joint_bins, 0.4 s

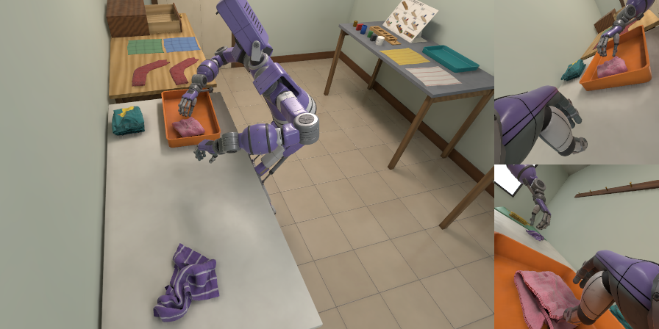R joints 57 65 -49 126 70 -14 -12, 456 -80 70, 34 49 -80, 46 66 59, 45, tips 15 17 125, 21 77 125, 4 78 125, -13 78 121. L joints 78 99 -57 114 129 -42 -53, 428 334 121, 11 -14 -98, -63 75 -18, 25, tips 14 -27 125, 21 -67 125, 4 -67 125, -13 -68 122. Torso joints 343. Base. Camera 569 1266 1034, -23 -66 -71, -96 28 5

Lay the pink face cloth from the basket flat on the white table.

141 112 137 137 98 61 167 123 128 128 128 128 128 128 128 128 128 128 128 128 128 128 128 128 128 128 128 68 128 128 128 128 128 128 128 128 128 128 128 128 128 128 128 128
